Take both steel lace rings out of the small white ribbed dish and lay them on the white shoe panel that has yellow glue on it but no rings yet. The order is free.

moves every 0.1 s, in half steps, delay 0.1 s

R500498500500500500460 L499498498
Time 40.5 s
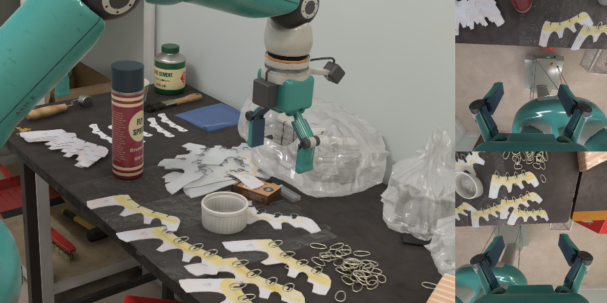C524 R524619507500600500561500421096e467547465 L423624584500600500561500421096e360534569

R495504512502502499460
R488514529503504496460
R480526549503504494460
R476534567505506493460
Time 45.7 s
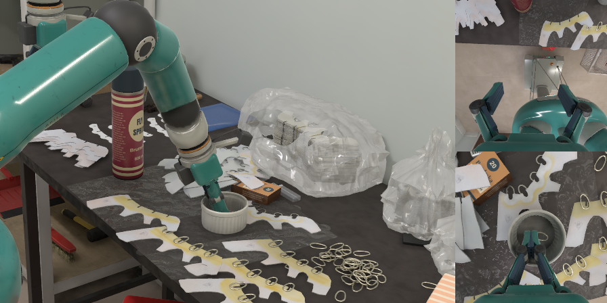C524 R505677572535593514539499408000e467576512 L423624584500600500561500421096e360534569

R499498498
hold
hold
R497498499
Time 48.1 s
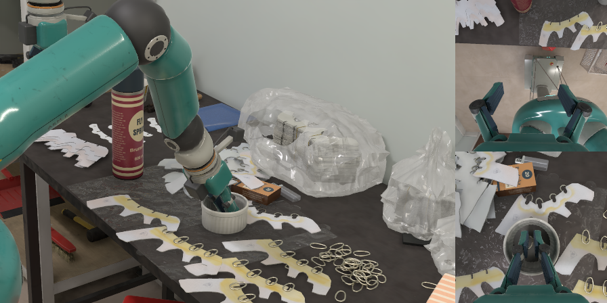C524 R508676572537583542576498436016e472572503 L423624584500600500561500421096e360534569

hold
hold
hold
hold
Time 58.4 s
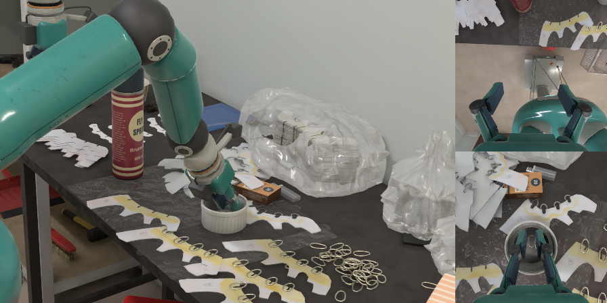C524 R508673573533580550584499446017e474571500 L423624584500600500561500421096e360534569

R499504498500500500504
R499510498
R500512500
R500508500
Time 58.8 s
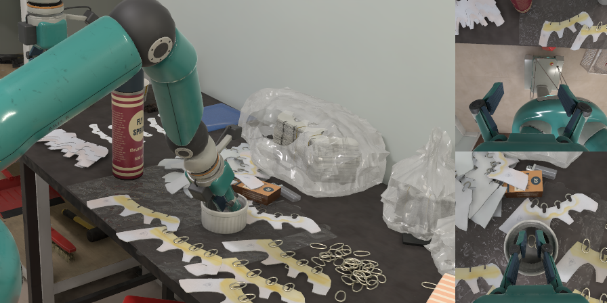C524 R508675573533580550584499446021e474573500 L423624584500600500561500421096e360534569

R500506500
R499504498
hold
hold
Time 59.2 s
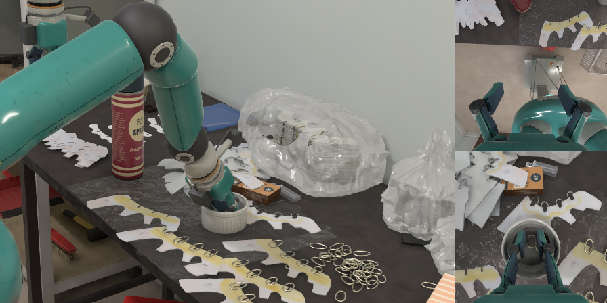C524 R508677573533580550584499446021e474574501 L423624584500600500561500421096e360534569

hold
R498500501
hold
hold
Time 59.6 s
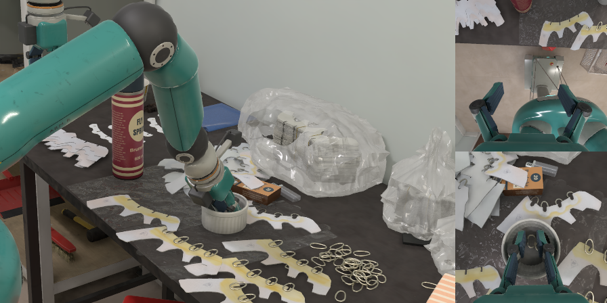C524 R508677573533580550584499446021e474574501 L423624584500600500561500421096e360534569

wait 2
R499500498499500503494
hold
R500500500500500500494
R498500501
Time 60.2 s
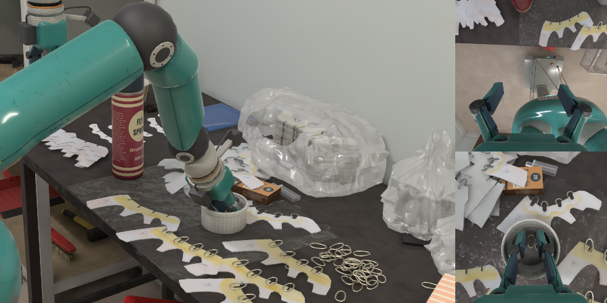C524 R508677572533580550584499446017e475574501 L423624584500600500561500421096e360534569

hold
hold
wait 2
R498498501
R498496501
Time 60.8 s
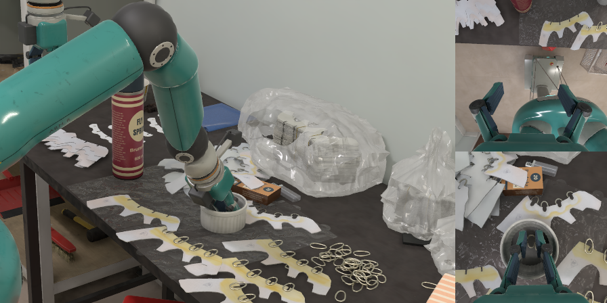C524 R508677573533580550584499445016e474574501 L423624584500600500561500421096e360534569

R498492501
R500490500
R500484500500500500503
R500480500500500500503
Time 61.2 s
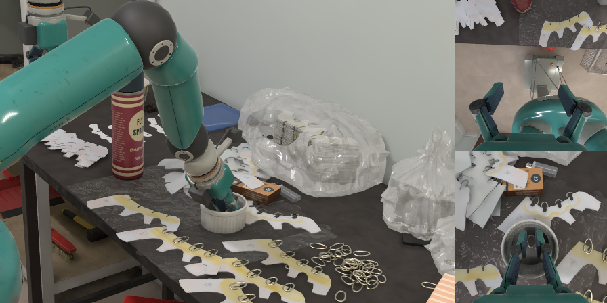C524 R508675573533580550584499446015e474573500 L423624584500600500561500421096e360534569

R500484500500500500503
hold
hold
hold
hold
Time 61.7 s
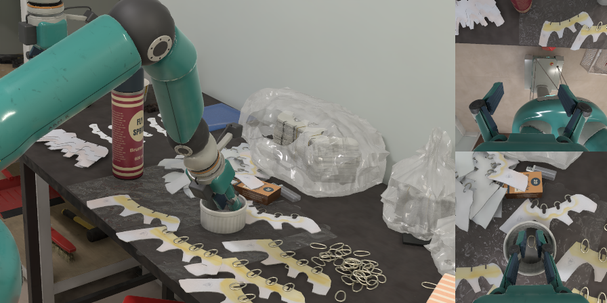C524 R508674573533580550584499446018e474571500 L423624584500600500561500421096e360534569

R497504499499502498503
R497508499499506498500
R497510499
R500508500
R502506499
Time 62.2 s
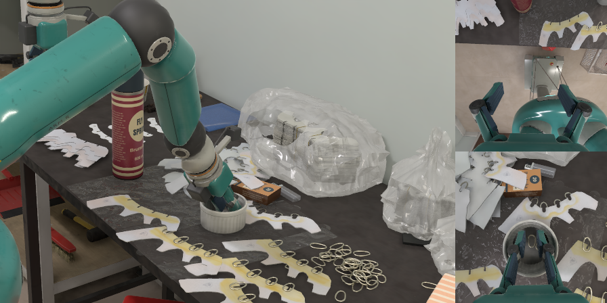C524 R508676573535580548582498444021e474573501 L423624584500600500561500421096e360534569

R500504500
hold
hold
hold
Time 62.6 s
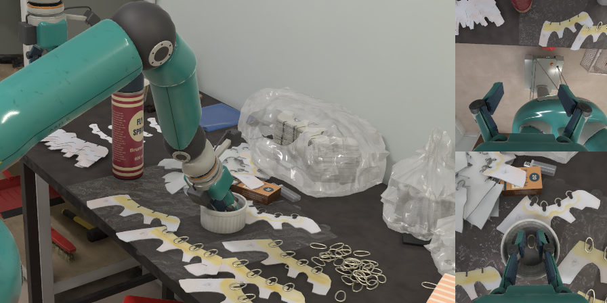C524 R508677573535580548582498443021e474574502 L423624584500600500561500421096e360534569

R499498498499500498496
R499498498499500498493
R499500498500500500496
R500500500
